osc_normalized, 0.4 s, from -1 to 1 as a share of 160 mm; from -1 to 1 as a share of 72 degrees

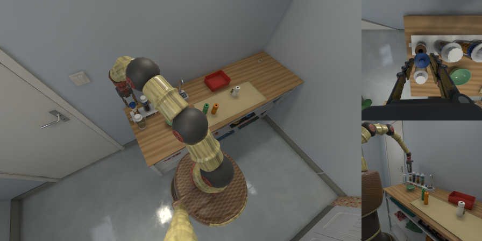R 733 200 224, 1 0 -100, 5 -100 0, 48. Base. Camera 40 164 1054, 41 -23 -88, -48 -88 1

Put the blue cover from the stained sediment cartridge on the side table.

[-0.456, -0.260, 0.075, 0.000, -0.002, -0.023, 0.41, 0.000, 0.000, 0.000]
